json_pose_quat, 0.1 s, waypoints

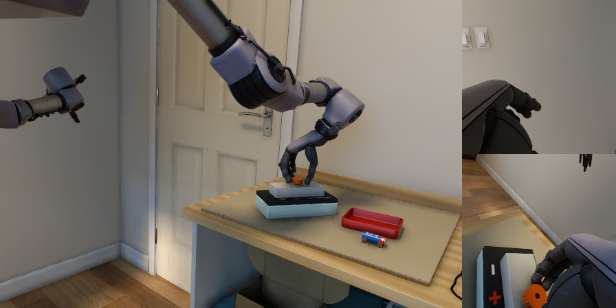R 478 -449 902, -1 -2 -100, 5 100 -2, 34, tips 15 22 124, 23 71 125, 5 72 125, -13 71 122, -33 72 109. L 518 407 1005, 61 14 -78, -8 -97 -24, 96, tips 15 12 123, 26 -105 124, 5 -106 125, -16 -106 122, -40 -102 103. Base. Camera -479 -624 1151, 91 36 -20, 37 -93 5
{"right": {"position": [0.478, -0.449, 0.902], "rotation": [0.003, -0.024, -1.000, 0.008], "gripper": 0.034, "thumb": [0.015, 0.022, 0.124], "index": [0.023, 0.071, 0.125], "middle": [0.005, 0.072, 0.125], "ring": [-0.013, 0.071, 0.122], "little": [-0.033, 0.072, 0.109]}, "left": {"position": [0.518, 0.407, 1.005], "rotation": [0.103, -0.940, 0.079, -0.314], "gripper": 0.096, "thumb": [0.015, 0.012, 0.123], "index": [0.026, -0.105, 0.124], "middle": [0.005, -0.106, 0.125], "ring": [-0.016, -0.106, 0.122], "little": [-0.040, -0.102, 0.103]}, "base": [0.000, 0.000, 0.000]}

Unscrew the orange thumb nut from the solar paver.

{"right": {"position": [0.478, -0.447, 0.902], "rotation": [0.001, -0.479, -0.878, 0.004], "gripper": 0.035, "index": [0.022, 0.071, 0.125], "little": [-0.034, 0.071, 0.109]}, "left": {"position": [0.517, 0.407, 1.005]}}
